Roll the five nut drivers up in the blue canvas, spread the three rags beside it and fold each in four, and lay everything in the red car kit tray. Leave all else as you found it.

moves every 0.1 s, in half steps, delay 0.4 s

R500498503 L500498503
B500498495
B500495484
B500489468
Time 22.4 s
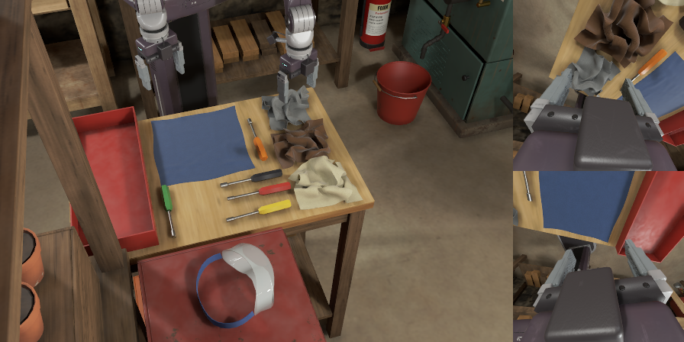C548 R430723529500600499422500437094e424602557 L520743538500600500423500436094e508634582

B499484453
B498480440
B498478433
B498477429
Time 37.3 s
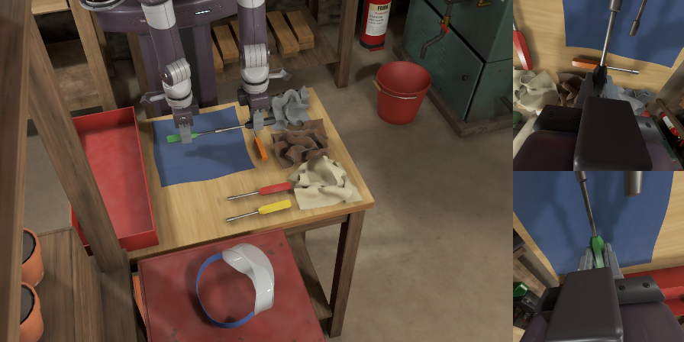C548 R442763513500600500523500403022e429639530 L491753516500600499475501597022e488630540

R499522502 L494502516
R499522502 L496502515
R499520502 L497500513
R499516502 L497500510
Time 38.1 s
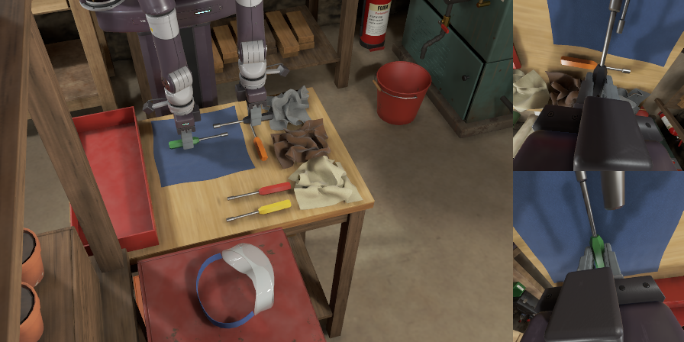C548 R442770514500600500525500403022e430645529 L490754522500600500475500597022e487630541

hold
R499502502
R499504502
hold
R499500502500500500510
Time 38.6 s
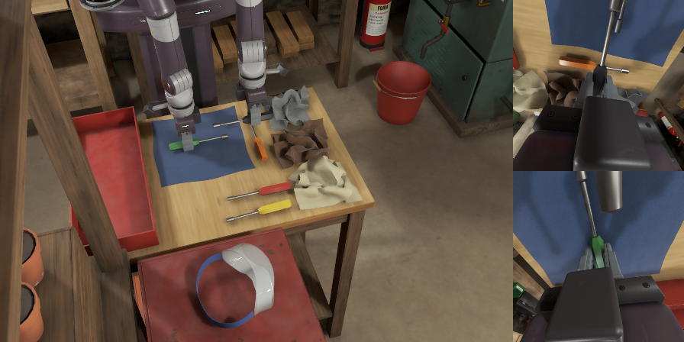C548 R442771514500600500525500403022e431646529 L490754523500600500475500597022e487630541

hold
R499498502500500500507
hold
hold
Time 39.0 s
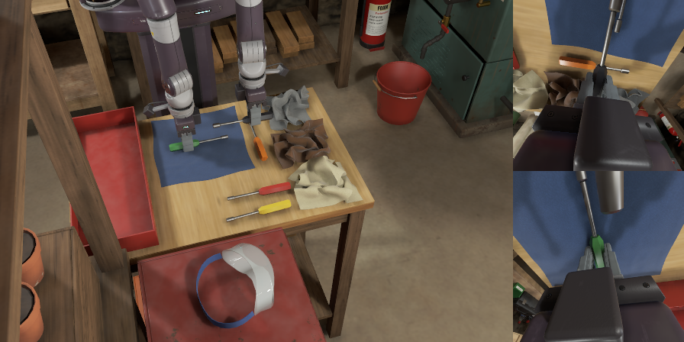C548 R442772514500600500525500403022e431647529 L490754523500600500475500597022e487630541

hold
R500488503
R500478503
R500470500
R499466502500500500503
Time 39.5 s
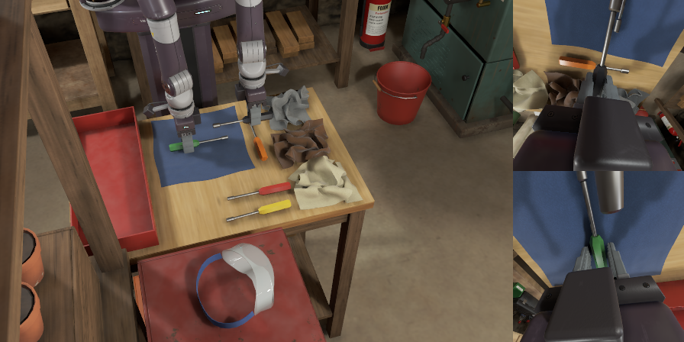C548 R442772514500600500525500403033e431647529 L490754523500600500475500597022e487630541

R499464502
R497466500
R491466492 L495500503
R480468483 L488500505
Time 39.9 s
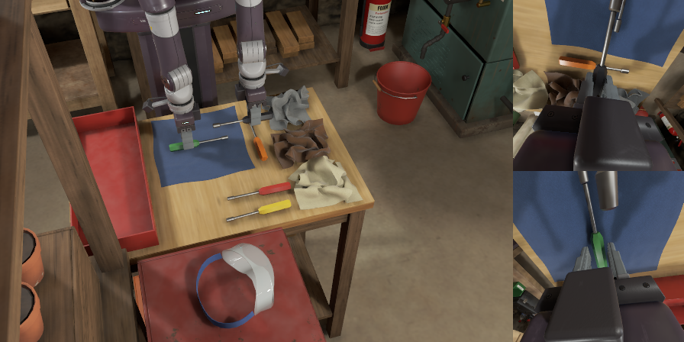C548 R442767514500600500525500403033e430644530 L490754523500600500475500597022e487630541

R466468472 L481500507
R457470461500500500503 L474502509
R454474456 L471502510
R457476455 L467504508
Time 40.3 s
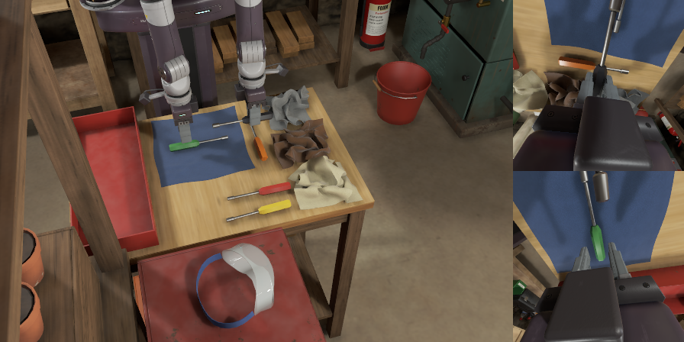C548 R441760513500600500525500403036e428637531 L489755523500600500475500597022e487630541

R464480456 L464506506
R468484457 L461508506
R469486456500500500500 L454510505
R469486453500500500503 L448512503
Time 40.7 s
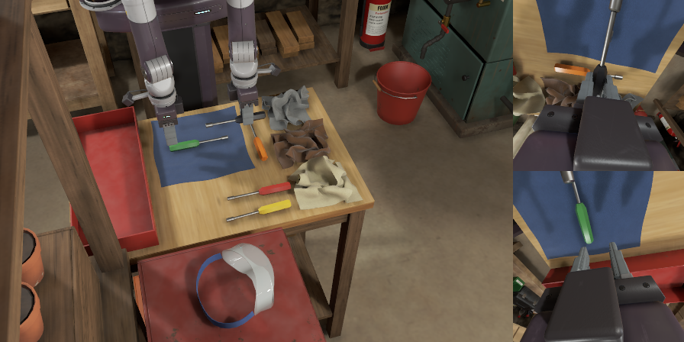C548 R432754504500600500525500403039e420632527 L484755524500600499475501597022e483630541

R471488454 L442514501
R473488454 L442514501
R478490458 L446514502
R481490463 L452512501
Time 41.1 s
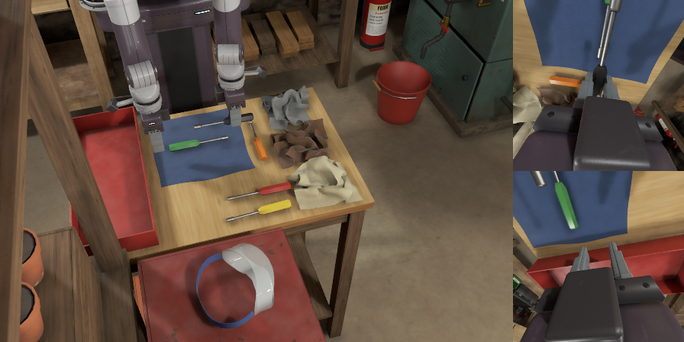C548 R425751494500600500525500403039e413631523 L474758525500600500475500597022e476632540

R486494473 L462510502
R490494481 L473506501
R496496492 L486502501
hold
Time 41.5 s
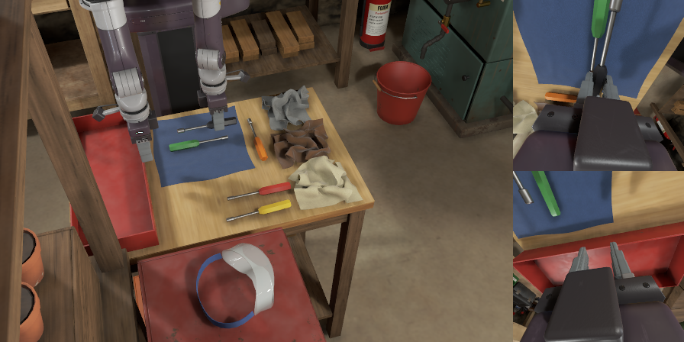C548 R419749484500600500525500403042e408632520 L463761525500600500475500597022e466635539

hold
R500498503
hold
hold
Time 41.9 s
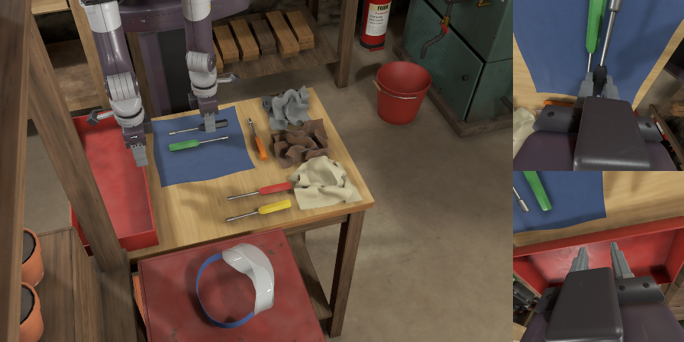C548 R417748481500600500525500403042e406633518 L457763525500600500475500597022e461637539

L500502503
L502508501
L502514501
L502516501
L500516503
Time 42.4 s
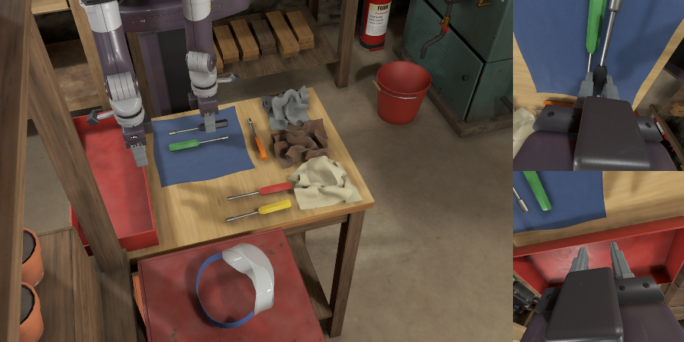C548 R417748481500600500525500403042e406633518 L458763525500600500475500597022e461637539

L499514502
L500512503
L500508503
L502504501
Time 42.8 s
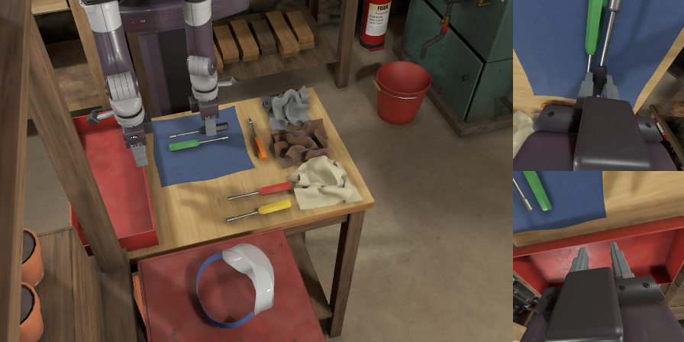C548 R417748481500600500525500403042e406633518 L458766525500600500475500597022e461640538

hold
hold
hold
hold
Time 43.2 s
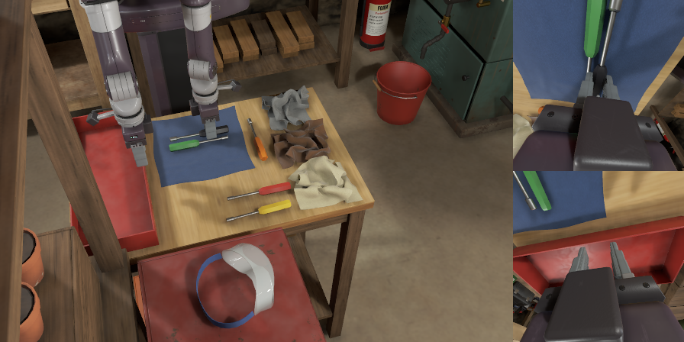C548 R417748481500600500525500403042e406633518 L458769525500600500475500597022e461643538

hold
hold
hold
L499498502500500500510
L499498502500500500505
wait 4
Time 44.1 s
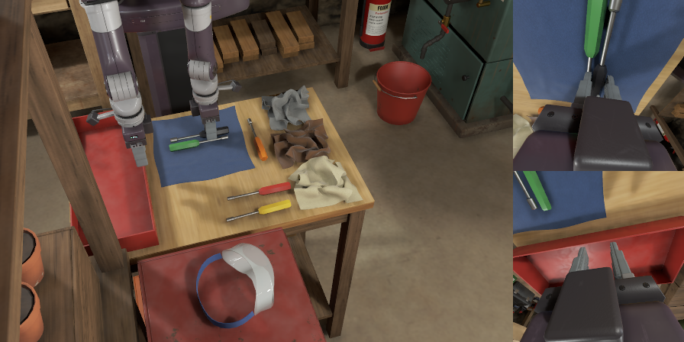C548 R417748481500600500525500403042e406633518 L458769525500600500475500597032e461643538

L502480501
L502464501
L500456503
L502462501500500500503
L507472495
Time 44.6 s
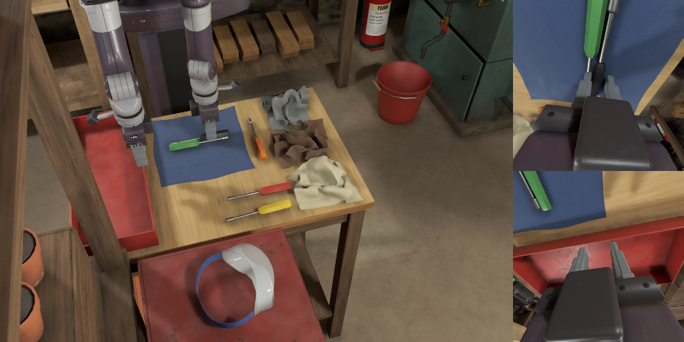C548 R417748481500600500525500403042e406633518 L457769525500600500475500597027e461643537

L514484486
L525490474
L537492463
L546492452
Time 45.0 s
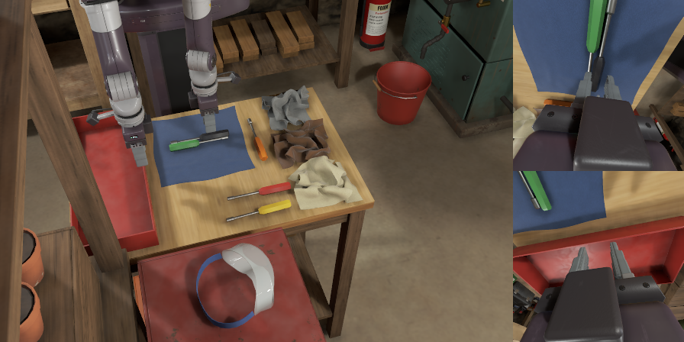C548 R417748481500600500525500403042e406633518 L458761525500600499475501597030e461636540

L552492445500500500503
L556494440
L558494434498500499505
L560494433
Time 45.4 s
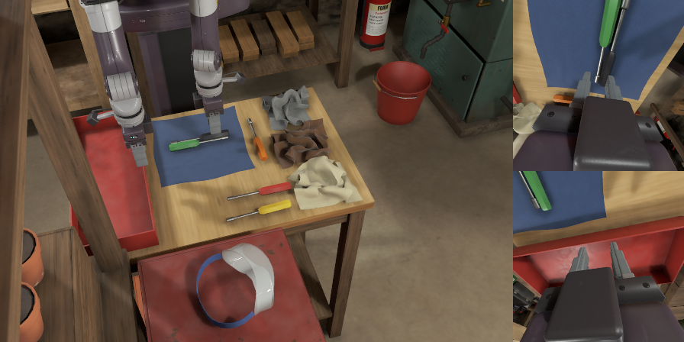C548 R417748481500600500525500403042e406633518 L463758519500600500475500597030e466635539

L557496436
L553498440
L546498445
L541500448
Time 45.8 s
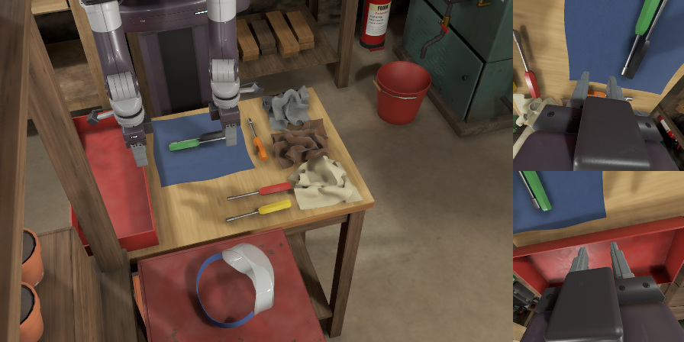C548 R417748481500600500525500403042e406633518 L474757506499600500475500597035e475637536

L538502449500500500503
L537504450
L537508450
L536510452
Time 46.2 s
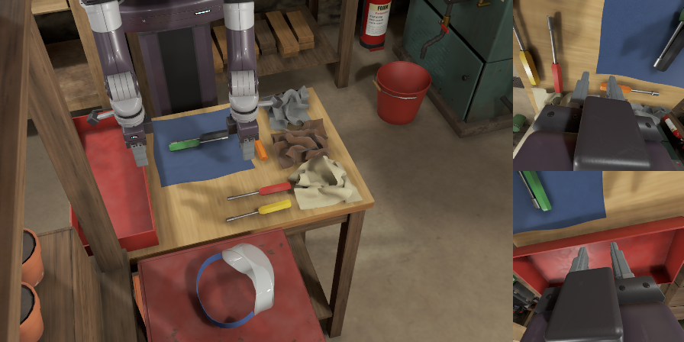C548 R417748481500600500525500403042e406633518 L486757492500600500475500597035e483643532

L530508458
L523506467498498499500
L517504477
L508502491498500499503
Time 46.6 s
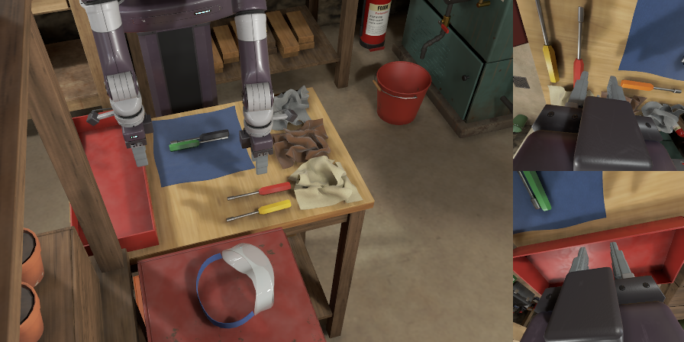C548 R417748481500600500525500403042e406633518 L494758481499600501475499597038e488652529

L501500498
L499498502497500500500
hold
hold
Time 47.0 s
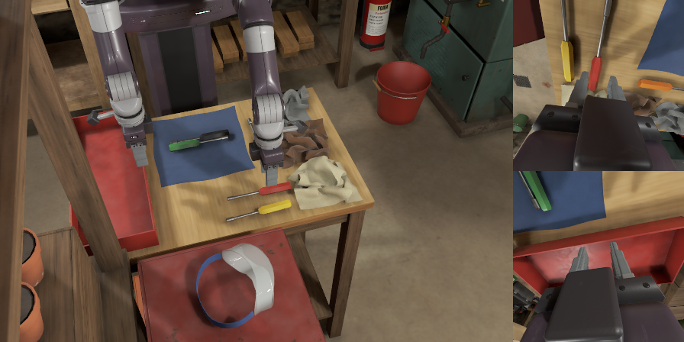C548 R417748481500600500525500403042e406633518 L500760473500600501474499597038e491661528

L499498502
hold
hold
hold
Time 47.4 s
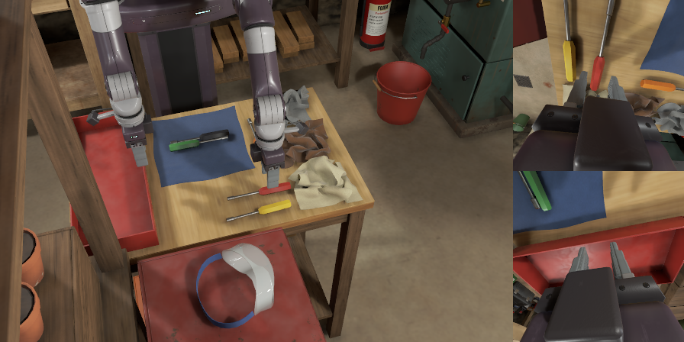C548 R417748481500600500525500403042e406633518 L500760473500600500475500597041e491662528

L500506503
L500516503500500500497
L500524503
L499528502
L499530502
L500530503
L500524503
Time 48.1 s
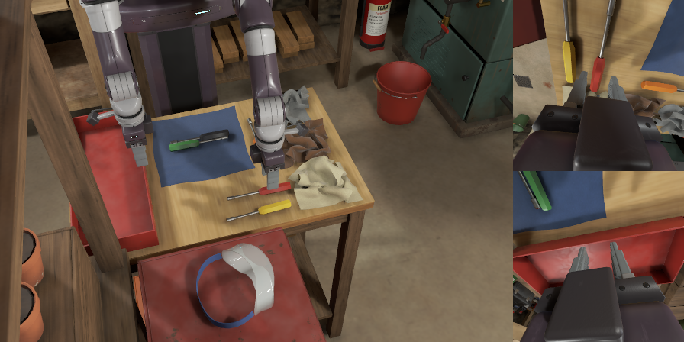C548 R417748481500600500525500403042e406633518 L500762473500600500475500597037e491664528

L500516503
L499508502
hold
hold
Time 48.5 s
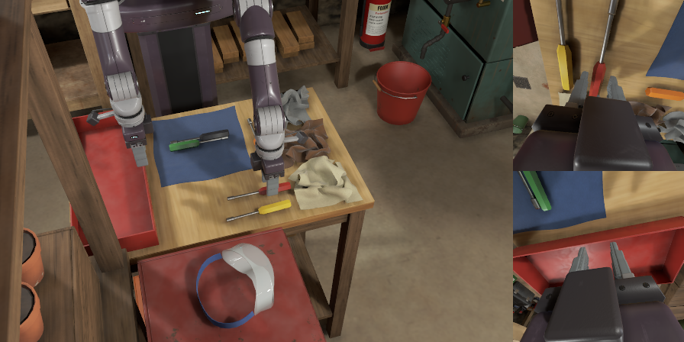C548 R417748481500600500525500403042e406633518 L500769472500600500475500597038e491670528

hold
L500498503500500500495
hold
L500498503500500500495
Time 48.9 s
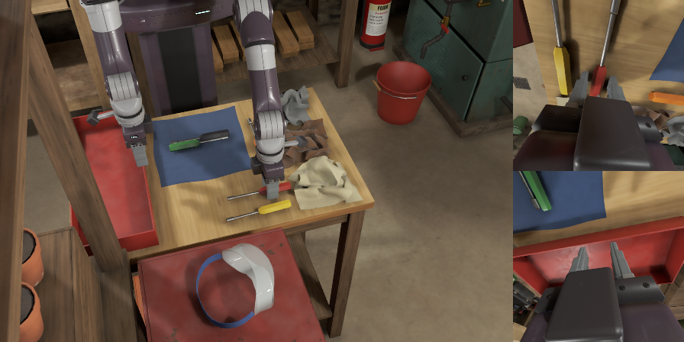C548 R417748481500600500525500403042e406633518 L500771472500600500475500597038e491673528

hold
L499496504500500500495
hold
L500498503500500500496
hold
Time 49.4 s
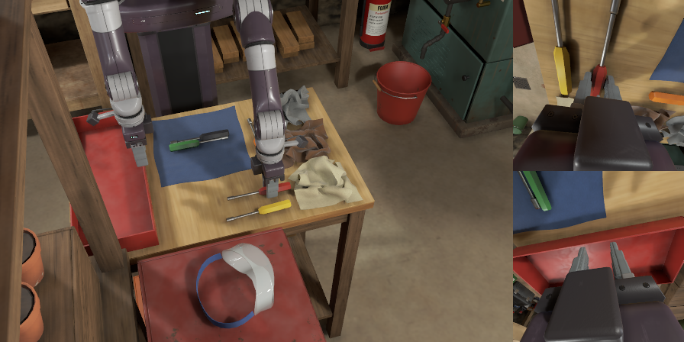C548 R417748481500600500525500403042e406633518 L500771472500600500475500597027e491674528

L499498502498500499495
hold
L499498504500500500500
L500498503
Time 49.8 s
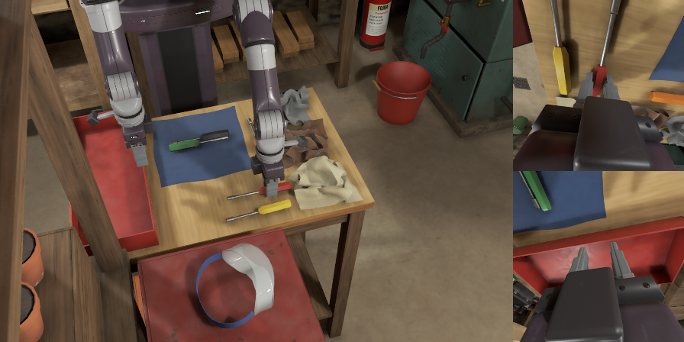C548 R417748481500600500525500403042e406633518 L500771472500600500475500597022e491673528

hold
hold
hold
L499482504
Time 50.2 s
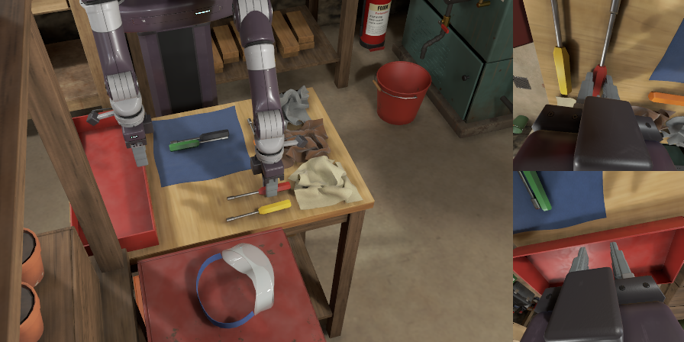C548 R417748481500600500525500403042e406633518 L500771472500600500475500597022e491673528

L498468506
L499460507
L497464510
L490472515
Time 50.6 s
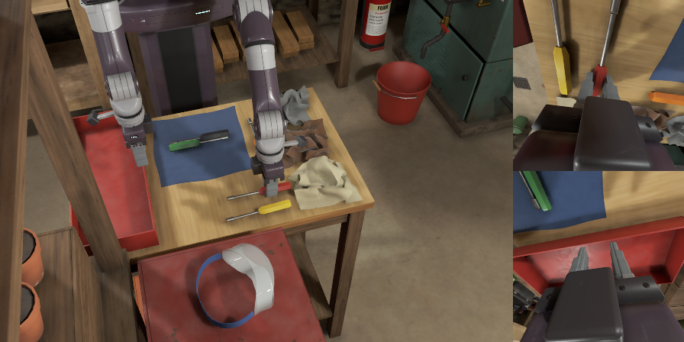C548 R417748481500600500525500403042e406633518 L500771473500600500475500597022e491673528

L482482521
L471486531
L461488537
L451488542
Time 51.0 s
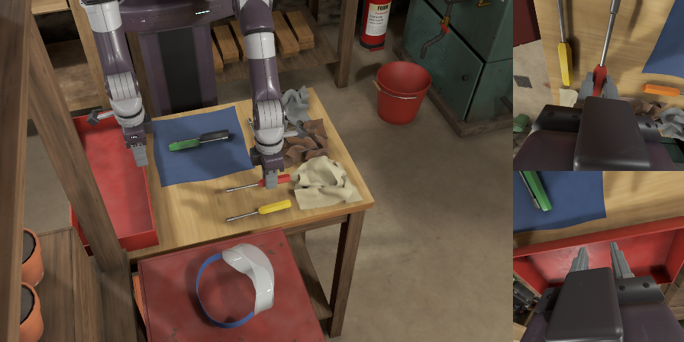C548 R417748481500600500525500403042e406633518 L500764474500600499475501597022e491665528

L445490550
L442492553
L442492553
L446494551
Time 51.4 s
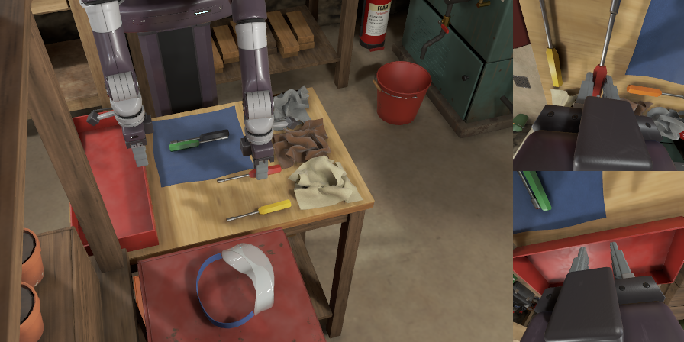C548 R417748481500600500525500403042e406633518 L493762480500600499475501597022e487656529

L449496551
L453500552
L458502553
L457506558
